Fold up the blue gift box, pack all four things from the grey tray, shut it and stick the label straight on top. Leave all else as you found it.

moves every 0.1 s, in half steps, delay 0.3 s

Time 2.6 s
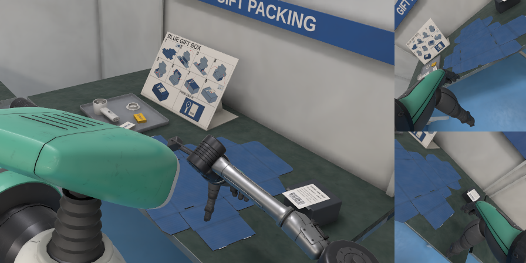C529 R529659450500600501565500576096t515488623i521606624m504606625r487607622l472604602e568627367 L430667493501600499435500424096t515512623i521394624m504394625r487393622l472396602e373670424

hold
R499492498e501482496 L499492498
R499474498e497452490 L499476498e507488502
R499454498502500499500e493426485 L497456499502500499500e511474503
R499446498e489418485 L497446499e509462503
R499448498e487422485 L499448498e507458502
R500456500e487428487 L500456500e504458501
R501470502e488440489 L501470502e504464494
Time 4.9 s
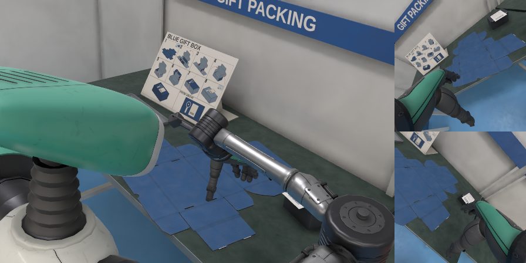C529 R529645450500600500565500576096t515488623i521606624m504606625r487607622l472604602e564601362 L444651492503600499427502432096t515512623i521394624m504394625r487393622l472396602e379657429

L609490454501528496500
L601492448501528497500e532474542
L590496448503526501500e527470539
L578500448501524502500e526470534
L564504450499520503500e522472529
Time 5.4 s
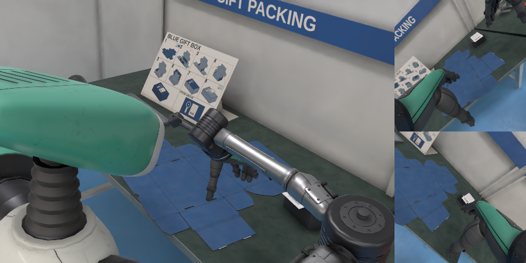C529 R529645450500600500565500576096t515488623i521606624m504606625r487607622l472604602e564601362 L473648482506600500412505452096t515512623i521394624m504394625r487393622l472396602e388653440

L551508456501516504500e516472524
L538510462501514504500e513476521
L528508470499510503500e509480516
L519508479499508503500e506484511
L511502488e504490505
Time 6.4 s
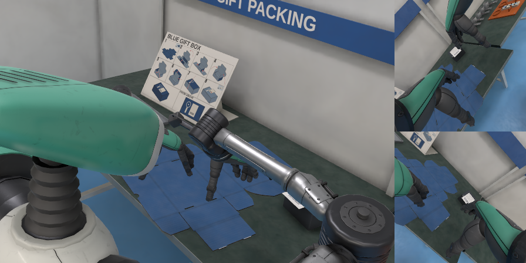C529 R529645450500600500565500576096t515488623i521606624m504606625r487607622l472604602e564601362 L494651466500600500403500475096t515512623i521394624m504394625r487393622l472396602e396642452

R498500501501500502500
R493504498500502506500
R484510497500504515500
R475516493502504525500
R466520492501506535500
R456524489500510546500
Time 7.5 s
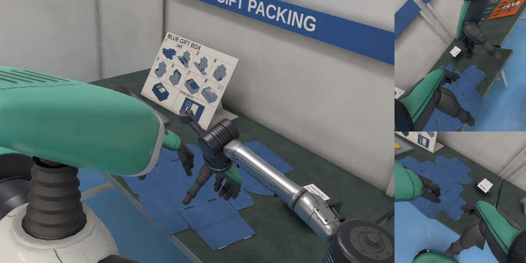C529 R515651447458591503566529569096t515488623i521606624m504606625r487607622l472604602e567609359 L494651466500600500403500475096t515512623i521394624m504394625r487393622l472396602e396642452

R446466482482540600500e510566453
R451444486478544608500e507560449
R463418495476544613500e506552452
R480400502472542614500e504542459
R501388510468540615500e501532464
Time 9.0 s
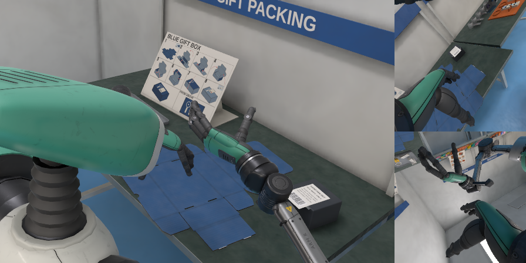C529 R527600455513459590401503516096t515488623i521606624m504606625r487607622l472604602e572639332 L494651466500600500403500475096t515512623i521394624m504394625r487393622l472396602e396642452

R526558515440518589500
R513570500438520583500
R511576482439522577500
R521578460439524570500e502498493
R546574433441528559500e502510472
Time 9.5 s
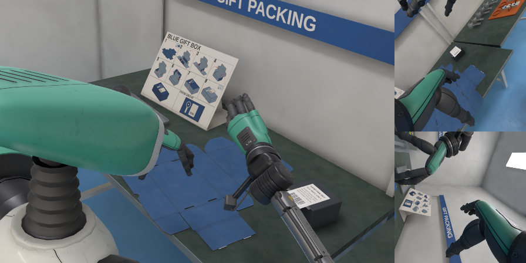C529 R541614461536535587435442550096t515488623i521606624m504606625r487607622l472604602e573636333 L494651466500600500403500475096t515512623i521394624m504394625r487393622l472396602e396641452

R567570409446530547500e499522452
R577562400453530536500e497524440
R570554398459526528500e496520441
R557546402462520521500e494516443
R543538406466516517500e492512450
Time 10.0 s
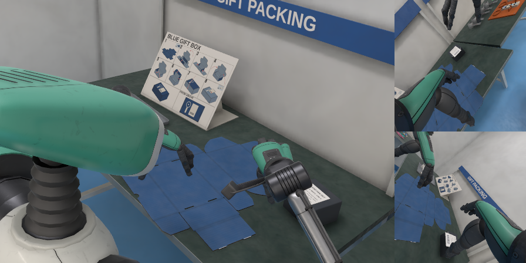C529 R552636444518587546484456588096t515488623i521606624m504606625r487607622l472604602e573637328 L494651466500600500403500475096t515512623i521394624m504394625r487393622l472396602e396642452

R535530413469512514500e492508456
R527524420473510513500e494504462
R520518431476508510500e494502468
R513514443480506509500e496500476
R509510457485502505500e496498482
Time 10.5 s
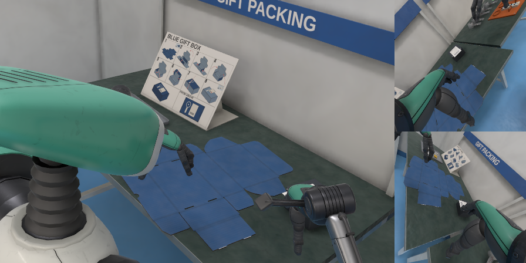C529 R563647420507598518504482598096t515488623i521606624m504606625r487607622l472604602e572642313 L494651466500600500403500475096t515512623i521394624m504394625r487393622l472396602e396641452

R505506471489502504500e498500488
R505500482e498498494
hold
hold
hold
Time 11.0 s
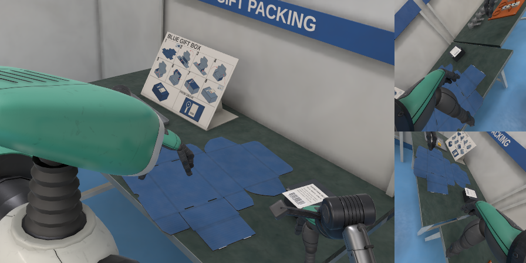C529 R566650405500600501509499600096t515488623i521606624m504606625r487607622l472604602e571642306 L494651466500600500403500475096t515512623i521394624m504394625r487393622l472396602e396641452

B500501499
R500500500 B501506498
B502515495
B504523492
B505531488
B507538486
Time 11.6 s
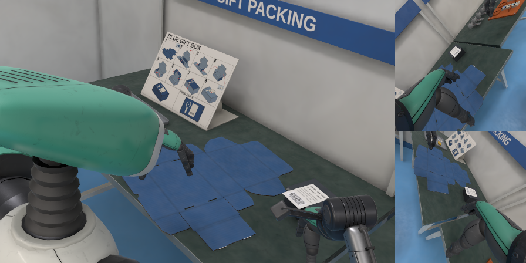C529 R566651405500600501509499600096t515488623i521606624m504606625r487607622l472604602e570642306 L494651466500600500403500475096t515512623i521394624m504394625r487393622l472396602e395641453

B508545483
B509551481
B510557479
B511561478
B511565476
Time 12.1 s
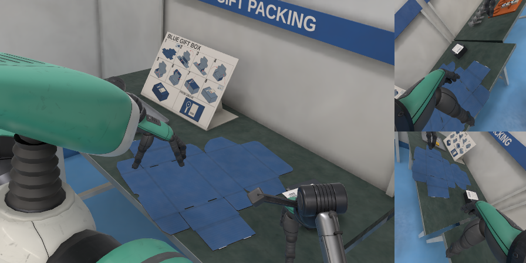C529 R558651413500600501514499599096t515488623i521606624m504606625r487607622l472604602e557642315 L488651478500600500402500479096t515512623i521394624m504394625r487393622l472396602e389641469

B512567475
B512569474
B513570474
B513571474
B513569474
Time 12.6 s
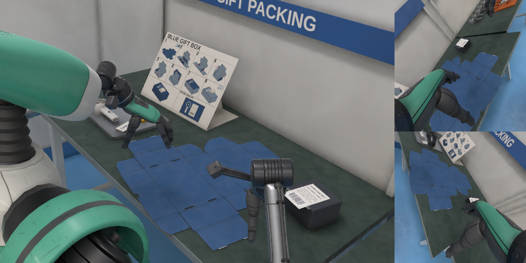C529 R542651431500600501522499597096t515488623i521606624m504606625r487607622l472604602e533642332 L478651501500600500401500488096t515512623i521394624m504394625r487393622l472396602e379641500

R501500502498500501500 B512567475
B511564476
B510560478
B509555480
B509549482
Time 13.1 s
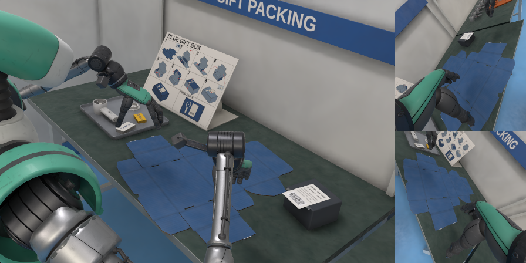C529 R527651452500600500531500595096t515488623i521606624m504606625r487607622l472604602e508642355 L470651528500600500400500497096t515512623i521394624m504394625r487393622l472396602e371641537

B508543484
B506536486
B504529489
B503521492
B502513495
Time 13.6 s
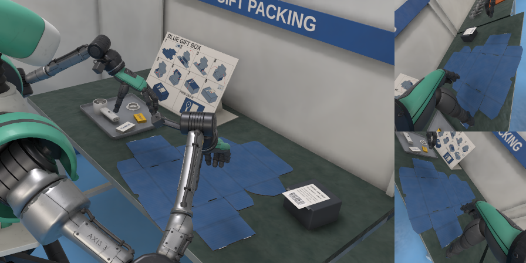C529 R516651469500600500538500592096t515488623i521606624m504606625r487607622l472604602e491642374 L465651549500600500400500504096t515512623i521394624m504394625r487393622l472396602e367641565

hold
hold
hold
hold
hold
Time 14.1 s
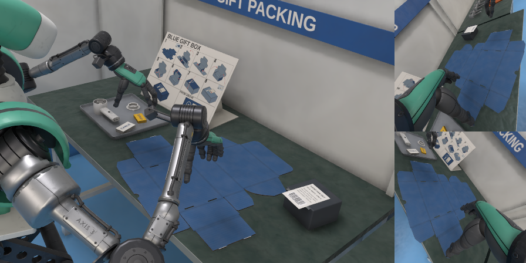C529 R513651475500600499541500591096t515488623i521606624m504606625r487607622l472604602e485642380 L463651556500600500400500507096t515512623i521394624m504394625r487393622l472396602e366641574

hold
Rm500498500
Ri498500500m500481499r500489501l500498501
Ri496500500m500456485r500458494l502476507
Ri495500500m502444462r502436467l506446496
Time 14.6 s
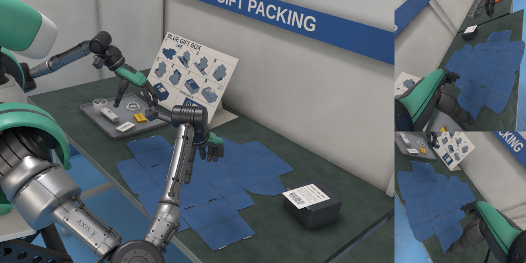C529 R513651475500600500541500591096t515488623i521606624m504606625r487607622l472604602e485642380 L464651556500600500400500507096t515512623i521394624m504394625r487393622l472396602e366641574

Rm502458456r503448447l507438468
Ri498500500m502481468r502475456l504462454
Rr501496479l502488463
Rm500499494l500501483
Rm500500495r500501495l501500494
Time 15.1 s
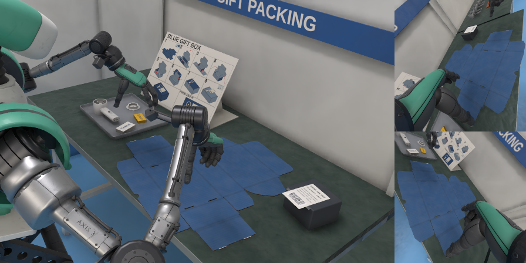C529 R513651474500600500541500591076t515488623i517605624m505553600r488551604l476564606e485642380 L464651556500600500400500507096t515512623i521394624m504394625r487393622l472396602e366641574

Lm500502500
Rr500500498 Li498500500m500519499r500511501l500502501
Rr500500499 Li496500500m500544485r500542494l502524507
Li495500500m501555462r502564467l506554496
Rr500501499 Lm502542456r503552448l507562468
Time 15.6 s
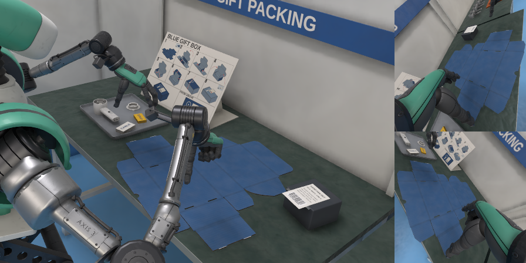C529 R513651475500600500541500591072t515488623i516606624m506543574r490540567l479539560e485642380 L464651556500600500400500507096t515512623i521394624m504394625r487393622l472396602e366641574

Li498500500m502519468r502525456l504538454
Lm501505487l502512462
Lm501501494r500500495l500500484
Li500501500m500500495r500499495l501500494
R497516511499496498500 L511518509501506497500t500494501i500506501
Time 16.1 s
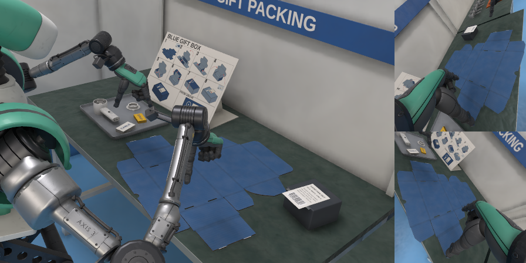C529 R513651475500600500541500591072t515488623i516606624m506543574r490540566l479539559e485642380 L464651556500600500400500507071t515512623i516396624m506456582r490461575l478462577e366641574

R495542529499490496500 L530548522504518494500t500489501i500511501
R493556549499484496500 L550562537506526492500t500488501i499515498
R491554562499484496500 L565556546508526491500t500489499i499514492
R489548571501484496500 L574548552507526489500t500489494i500513485
R488544573500484494500 L574544554509526489500t500487485i501511485
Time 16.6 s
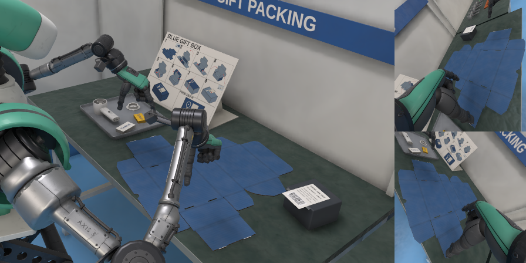C529 R513653476501600499539500592072t515488623i516606624m506543574r490540566l479539559e485644382 L465653557501600501401501510066t515509624i516399625m506457574r490460567l479461559e367643573

R487542571500484494500 L574544552509526489500t501489484i502510491
R485540572501484496500 L574544552507528489500t501491488i501503497
R487542571501484496500 L574544554507528489500i500503499
R489546571500484494500 L574544554509526489500i500502499
R489550564500484494500 L571552544509526489500i500501499
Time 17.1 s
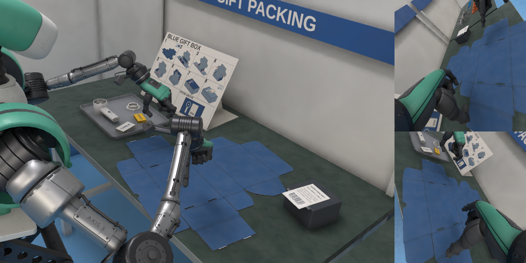C529 R510668495505600499523500597072t515488623i516606624m506543574r490540566l479539559e487651396 L485669571511599506407508537031t516486612i516424608m506457574r490460567l479461559e379648570

R489554558501484496500 L564564530507526489500t500495499i501504499m500500499r500500498l500500499
R492566540501484496500 L549578507507526489500t500498500i500501501m500500501r500500499l500500501
R495576523500484494500 L533588485509526489500t500497500i500503500m500500499l500499500
R498562507501488496500 L519568479508520491500t501494498i501506498m500500497r500499498l500499498
R498528501 L506530487t500501500i500499500m500500501r500500501l501500500
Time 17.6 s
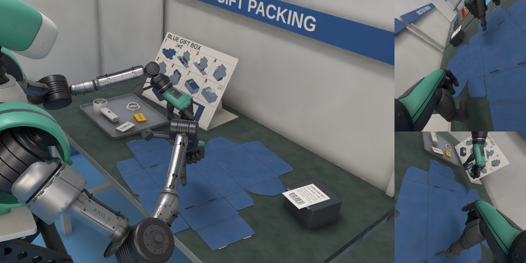C529 R507681513509600499508500600072t515488623i516606624m506543574r490540566l479539559e486655410 L504683583521597508420513559024t516481606i517427607m506457574r490460566l479461559e400647565

Lm500500501r500500501l500501501
Lt500503501m500500502l500500501
Ll500500501
L500500500
hold
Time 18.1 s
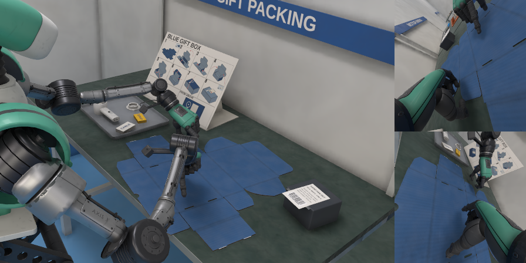C529 R506692516512599500500500600072t515488623i516606624m506543574r490540566l479539559e483658411 L509696581528596509430514570020t517478606i517429607m506457574r490460566l479461559e406648560

R501498497
hold
hold
R500502500 L500500500
R501514502 L500510500
R499528503 L500520500
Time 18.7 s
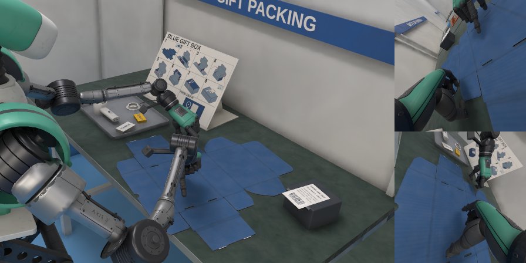C529 R506692516512599500500500600072t515488623i516606624m506543574r490540566l479539559e483658411 L509696581528596509430514570022t517479606i517427608m506457574r490460566l479461560e406649560

R499530503 L500522500500502500500
R499526503 L500518500
R500520500 L500512500
R500516500 L498512501
R499518498 L498510501
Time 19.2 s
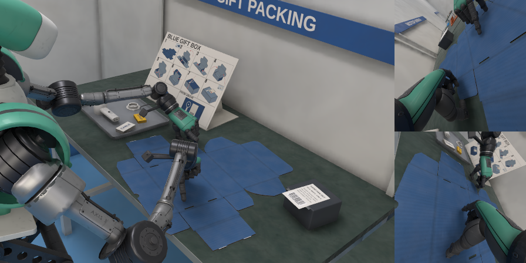C529 R506697516512599500500500600072t515488623i516606624m506543574r490540566l479539559e482660411 L510700581528596508430514570022t517479606i517427608m506457574r490460566l479461560e407649559

R499524498 L500510500
Rt501502501
Lt500501500
Rt502504501
hold
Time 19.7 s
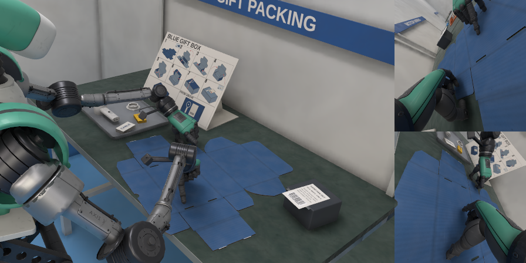C529 R506699517513599501500499600074t514485622i514605624m506543574r490540566l479539559e482660412 L509702581528596509430514570022t516478606i517427608m506457574r490460566l479461560e408649558

Rt503504502 Lt500501501
Rt503504502i502501500 L505504496
Rt503504502 L510504491
Rt503505502 L512506486t501500501
L512504484
Rt504506502i502501500 L509488489494500496500
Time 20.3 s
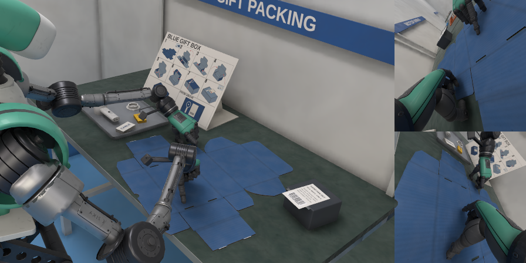C529 R506699517513599501500499600073t514486622i514605624m506543574r490540566l479539559e482660412 L509702580528596509430514570023t516479606i517427608m506457574r490460566l479461560e408649558

L507472489488500489500
Rt504507502 L509458489485500486500t503497499
L512456484485500486500
Rt504508503 L514460479484500484500t503495497
L517464474482500485500t503494497
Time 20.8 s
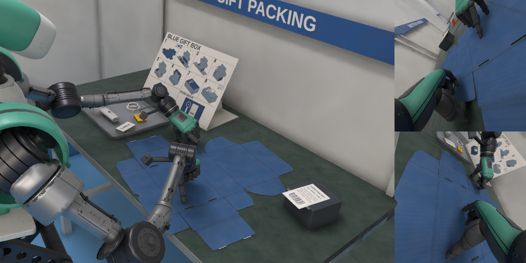C529 R506699517513599501500499600074t514485622i515605624m506543574r490540566l479539559e482660412 L510699578531595506431519569025t515482608i517427608m506457574r490460566l479461560e407650558

Rt504509503 L521470468483500487500t503493497
Rt504509503i502501500 L524478463486500488500
L526490458488500489500
L530504457492500494500t504497500
Rt504509503 L537520450498500501500t503500501
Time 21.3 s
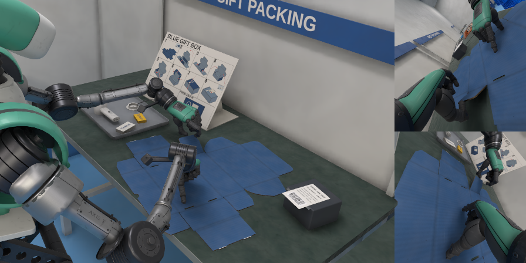C529 R506699517513599501500499600073t514486622i515606624m506543574r490540566l479539559e482660412 L513688575543590495434535566024t515481606i517427608m506457574r490460566l479461560e405652558

R501524497t505509503i502500500 L542532447504500507500t503504503
L542532447511500509500t501504502
L534534449515500514500t500503502e525490486
L528544455516500516500t499503502
L524548465516500516500t498502501
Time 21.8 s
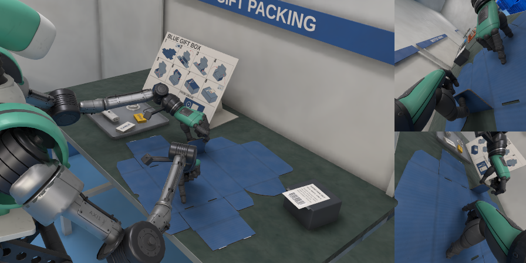C529 R506699517513599500500500600072t515487623i516606624m506543574r490540566l479539559e482660412 L521687562546588490435541564019t519476605i517427608m506457574r490460566l479461560e409654553

L515532481511500509500
L506514494t498501500
hold
hold
Ri501501500 Lt499500500
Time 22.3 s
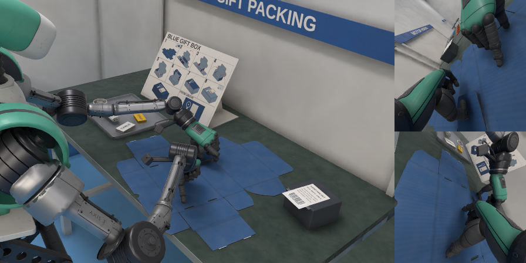C529 R506699517513599500500500600072t515487623i516605624m506543574r490540566l479539559e482660412 L527697552535594501432524569022t518479607i517427608m506457574r490460566l479461560e416652549

Rt504510503
L503504503
Rt504510502 L505504503
Lt501500500
hold
Rt504511503 Lt501499500
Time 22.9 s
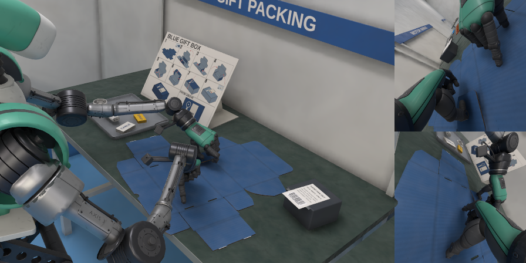C529 R506699516513599500500500600072t515487623i516606624m506543574r490540566l479539559e482660412 L527698552535594502431524569023t516480607i517427608m506457574r490460566l479461560e415652549

Ri500499500
L501498504497500499500
L499478511491500492500
L496460520486500488500
Rt504512504 L491460532491500492500
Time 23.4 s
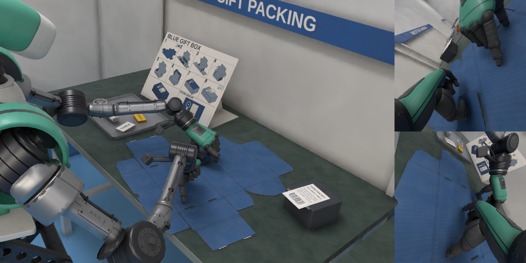C529 R506699516513599500500500600073t515487622i515607623m506543574r490540566l479539559e482660412 L527697552535594502432524569022t516479607i517427608m506457574r490460566l479461560e416652549

Ri501498501 L488472542501500502500
L486484549510504511500
L483496552516508516500
Ri501497501 L481504550521512519500
L479508547521512519500
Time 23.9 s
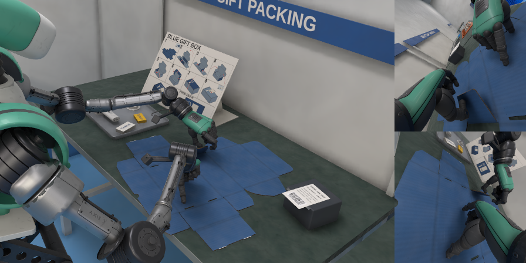C529 R506699517513599500500500600073t515487623i515607623m506543574r490540566l479539559e482660412 L525689559539592498433530568022t517479607i517427608m506457574r490460566l479461560e413651552

L489506531513508513500
hold
Ri501496501
hold
Ri501494502
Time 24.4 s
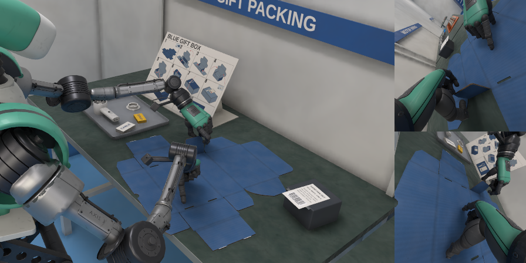C529 R506699517513599500500500600072t515487623i515607623m506543574r490540566l479539559e482660412 L519689570527596509436511576022t517479607i517427608m506457574r490460566l479461560e417643555

Rt505512503i501492502
Ri501491503
Ri501489503
Ri501487504
Rt504514504i501486504
Ri501486504
hold
Lt501495500i501505500
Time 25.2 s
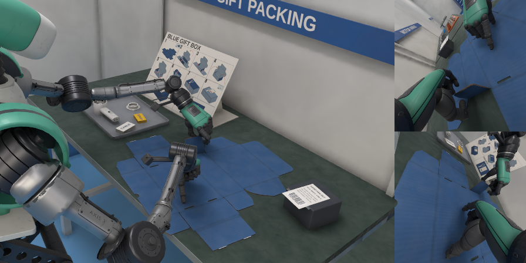C529 R506699517513599501500499600073t515486622i515605623m506543574r490540566l479539559e482660412 L520689570527596509436511576022t517479607i517427608m506457574r490460566l479461560e417642555

Rt505515504
Li500505500
Li500505500
Lt500499500i500505500
Lt500498500i501505500
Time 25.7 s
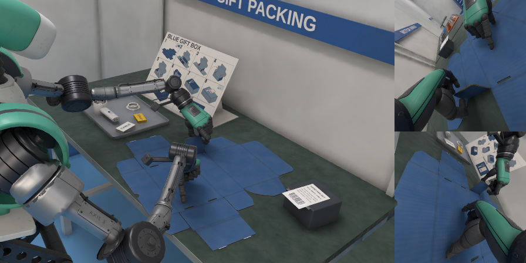C529 R506699517513599501500499600072t515487623i515604624m506543574r490540566l479539559e482660412 L520689570527596509436511576016t517475607i518432608m506457574r490460566l479461560e417642555

Rt505515504 Lt500497500i501505500
Ri502487503 Lt500496500i501505500
Lt500496500i500505500
Rt505516504 Lt500496500i500505500
Rt504516504 Lt500497500i500505500
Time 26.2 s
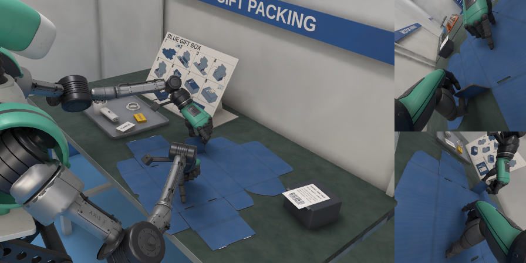C529 R506699517513599501500499600072t515487623i515604624m506543574r490540566l479539559e482660412 L520689569527596509436511576009t517472607i518439608m506457574r490460566l479461560e417642555

Lt500497500i501505500
Lt500497500i501505500
Lt500496500
Lt500499499i500501499l500500499
Lt501495496i501504496m500500498r500500498l500500498
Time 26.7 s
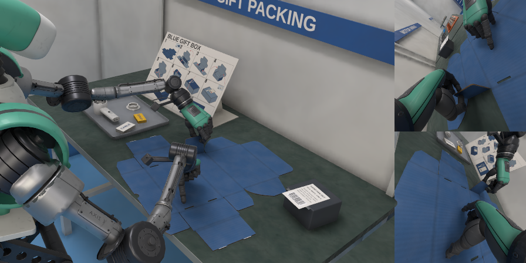C529 R506699517513599501500499600072t515487623i515604624m506543574r490540566l479539559e482660412 L520689570527596509436511576000t517466607i519446608m506457574r490460566l479461560e417642555

L504504501t501491494i501508494m500500497r500500497l501500497
Lt502488492i502510493m500500497r500500497
Ri501487503 L502502499t501491495i500507496m500500497r500500497l501499497
Rt504517504 Lt501488494i499510495m500500497r500500497
Lt502488494i501511494m500500497r500500497l500500498
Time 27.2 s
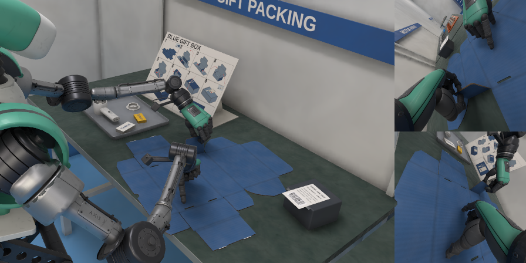C529 R506699517513599501500499600072t515487623i515604624m506543574r490540566l479539559e482660412 L520689569527596509436511576000t518464605i522450606m506456572r490460564l479461558e417642555

L496494499502500499500t503487493i502512492m500500497r500500497l500500498
L480482492503498497500m500500497l500500498
L465476482504498494500m500500497r500499497l500499498
L457478478504498494500
L454484475504500494500m500500497l500499498
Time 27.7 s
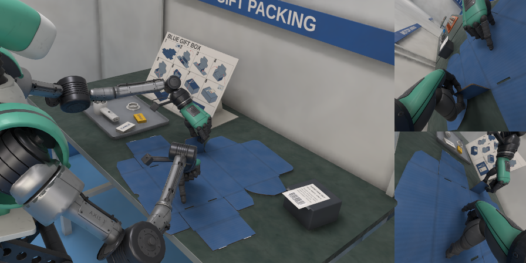C529 R506699517513599501500499600071t515487623i515604624m506543574r490540566l479539559e482660412 L519688569527596510436510577000t516464606i520449607m506456567r490460560l479460554e416643555

L453490473504500494500
L453498471504500494500m500499498r500499499l500499499e433522520
R503526495i499488503 L453508471504498494500
Rt503516504i498488503 L453518473503498497500
L454528475503500497500r499499499
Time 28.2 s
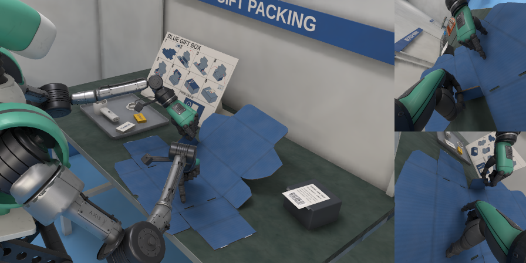C529 R506699517513599501499499600070t515488623i517603624m506543574r490540566l479539559e482660412 L509684563533593514436511576000t517463606i519449608m506456564r490459557l478459552e399652561

L459536477505500496500
L465542482505500496500
Rt504514503i499488502 L470544486503500497500
L478544490503498497500
L494526500500498500500
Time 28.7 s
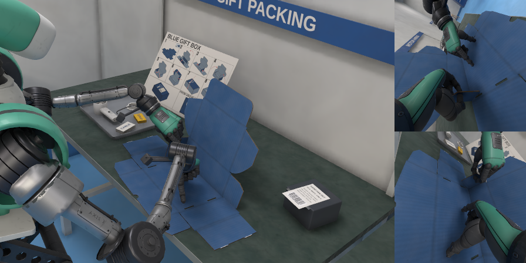C529 R506699517513599501499499600069t515489623i516603625m506543574r490540566l479539559e482660412 L496687555539590520436511576000t516463606i519449607m506455563r490458556l478458551e383657563

Rt504513503 L511500509496500506500
L529482518494500508500
Rt505513503 L545472528494500508500
L550476530494500508500
L552482531494500508500
